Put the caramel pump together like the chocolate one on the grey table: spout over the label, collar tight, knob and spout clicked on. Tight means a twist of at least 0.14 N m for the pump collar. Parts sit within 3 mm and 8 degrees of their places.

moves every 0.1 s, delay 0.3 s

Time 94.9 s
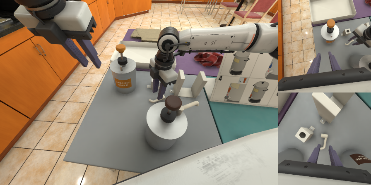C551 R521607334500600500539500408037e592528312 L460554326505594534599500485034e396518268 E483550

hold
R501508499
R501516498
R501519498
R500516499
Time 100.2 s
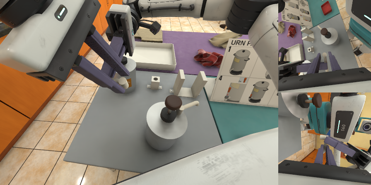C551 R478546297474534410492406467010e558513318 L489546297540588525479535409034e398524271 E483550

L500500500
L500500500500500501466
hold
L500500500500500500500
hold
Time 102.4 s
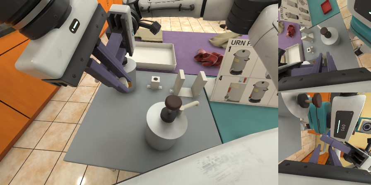C551 R478546297474534410492406467033e558513318 L490549297540588525479535409018e398526271 E483550

R521486515506493502500
R527487500509489503500
R529489487511487503500 L500500501500499499500
R529490482511487503500 L499502506499494499500
R529490483511487503500 L497504512498489499500
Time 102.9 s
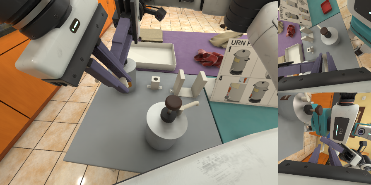C551 R485540305480539410497408460033e556512317 L490549297540588525479535409018e399526271 E483550

R529492487512486503500e515474487 L496506516497485498500
R529493490512486503500e513474486 L496507518497483497500
R529494493511486503500e514482488 L496507518497482497500
R530497498511486503500e514484488 L496507518497482498500
R530498504511487504500e511472480 L496507518497482498500
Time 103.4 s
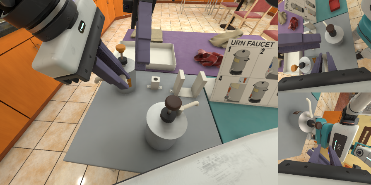C551 R501535296499558419515420442033e565500312 L489552303537588529497532405018e398526271 E483550

R530499508511487503500e507466473 L496507518497482497500
R530501511511486503500e505470474 L495507518498483497500
R530503516511486503500e508479479 L495507518498483498500
R530504520512487503500e513488485 L496508517497482498500
R530505522512487503500e517496489 L496507518497482497500
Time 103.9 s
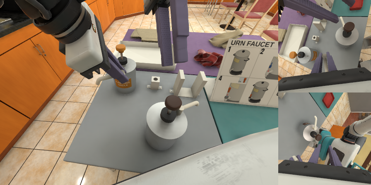C551 R518534298513574435536435433033e572486302 L487555313531589535532525408018e400526272 E483550

R530505522512486503500e520500492 L495507518497483497500
R530504522512486503500e522502493 L495507517497483498500
R529504522511486503500e524504492 L495507517497482498500
R529505523511487503500e525506492 L496508517497482497500
R529505523512487503500e527508491 L495508517497483497500
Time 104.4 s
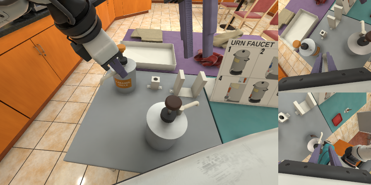C551 R535536309522588457557453433033e580481294 L484560323523590538561517423018e402527274 E483550

R529504523512487504500e528510490 L495507517497483498500
R528503522512487504500 L495507517497482498500
R528503522512486503500 L495507517497482498500
R528504523511486503500 L496508517497483497500
R528504523511487503500 L496507517498483497500
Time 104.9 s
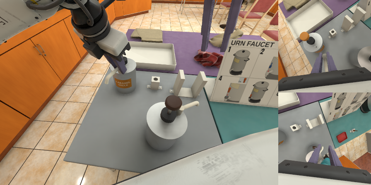C551 R552539321522596484576472442033e595485289 L482564333514591539585509448018e407527277 E483550

R528503522512487503500 L496507516498482498500
R528502522512487503500 L495507516497483498500
R527503522511487503500 L496506515497485498500
R526503522511487503500e524533490 L497506512498487498500
R523502519510489503500e520533492 L498503506
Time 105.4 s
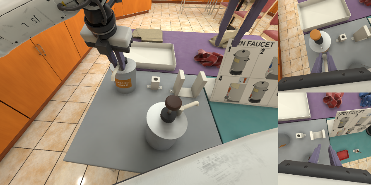C551 R567540334516598511591489460033e611496283 L479568342505593536598503479018e414527280 E483550

R519502515508492502500e514527494 L499501501500498500500
R510500508505496501500e507515497 L499500500
R503500502
R500500500500500499500
hold
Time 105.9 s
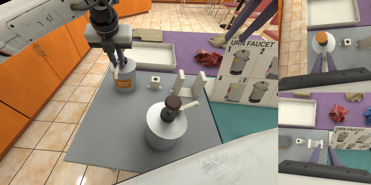C551 R580542344507595531597500478033e623512278 L478570346502594534600500494018e418527281 E483550

L501500501
L501501506
L501502512500501500500
L500503514
L501503513
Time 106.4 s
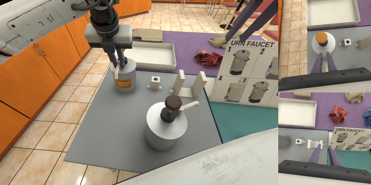C551 R580542344507595531598500478033e624513278 L478570347502594534600500494018e418527281 E483550

L501505508
L500508502
L500510500
L500509500
L500505500
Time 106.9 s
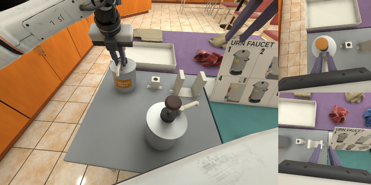C551 R580542344507595531598500478033e623513278 L478573352502594534600500493018e422528282 E483550

hold
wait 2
L500504500
L500509501
L500510501
L500512502
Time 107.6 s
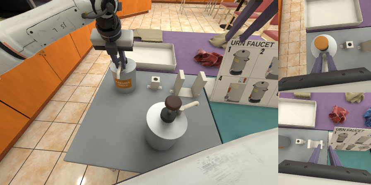C551 R580542344507595531598500478033e623513278 L478576352502594534600500493018e421530282 E483550

hold
hold
L500506501
L500500500
L500496500
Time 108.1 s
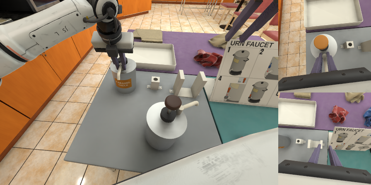C550 R580542344507595531598500478033e624514279 L478577353502594535600500493018e421531283 E483550

L500493500
L500493500
hold
hold
hold
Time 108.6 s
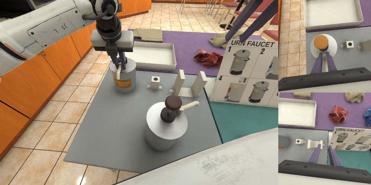C551 R580542344507595531598500478033e623513278 L478576352502594533600500493018e421530282 E483550

hold
hold
L500497499
L500496499
L500496499
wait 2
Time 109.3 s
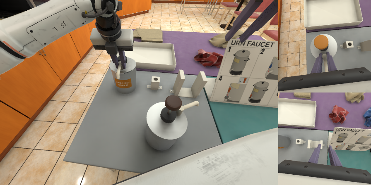C551 R580542344507595531598500478033e623513278 L478575352502594533600500493018e421529282 E483550

L500500501
L501502502
L501502501
L501501500
hold
hold
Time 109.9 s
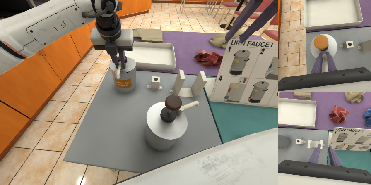C551 R580542344507595531598500478033e624513278 L478576353502594533600500493018e421530282 E483550

hold
L500498500501500499516
hold
L500498500501500500500
hold
hold
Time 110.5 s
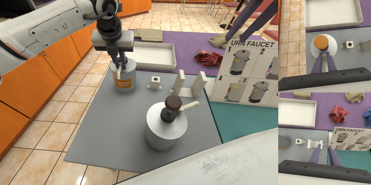C551 R580542344507595531598500478033e623513278 L479576353503594534600500493018e421530282 E483550

L499501499
hold
hold
hold
hold
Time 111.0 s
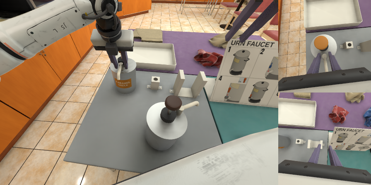C551 R580542344507595531598500478033e623513278 L479576353503594534600500493034e421530282 E483550

hold
L500502501
hold
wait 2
L500490496
L499478492500500500530
